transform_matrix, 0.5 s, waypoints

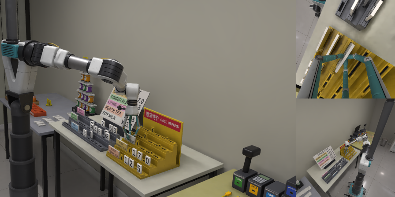R 426 -467 112, -2 0 -100, 97 -24 -2, 3, tips 0 -13 199, 4 3 199, -5 3 199. Base. Camera -898 -1525 774, 79 56 -24, 59 -80 6
matrix: 0.237 0.971 -0.017 0.426 0.972 -0.237 -0.001 -0.467 -0.005 -0.016 -1.000 0.112; gripper: 0.003; thumb: 0.000 -0.013 0.199; index: 0.004 0.003 0.199; middle: -0.005 0.003 0.199
base: 0.000 0.000 0.000

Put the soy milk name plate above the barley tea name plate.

matrix: 0.237 0.971 -0.016 0.426 0.971 -0.237 0.001 -0.466 -0.003 -0.015 -1.000 0.116; gripper: 0.010; thumb: 0.000 -0.017 0.200; index: 0.006 0.005 0.199; middle: -0.009 0.005 0.200
